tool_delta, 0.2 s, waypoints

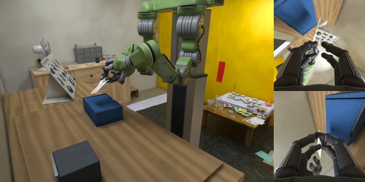R -166 247 871, -54 49 -68, 51 84 19, 0, tips 20 -6 145, 18 3 144, -18 9 147, -18 -1 143. L -128 194 780, -66 43 61, -70 -63 -32, 8, tips 18 12 146, 18 -12 146, -18 -14 146, -18 14 146. Base. Camera 442, -1 34 94, 100 2 0

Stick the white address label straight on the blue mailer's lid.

R519529509519525489500t499512494i500484491m500477487r500514492 L538521525515531487492t500495498i500507497m500507497r500493497 B500500500
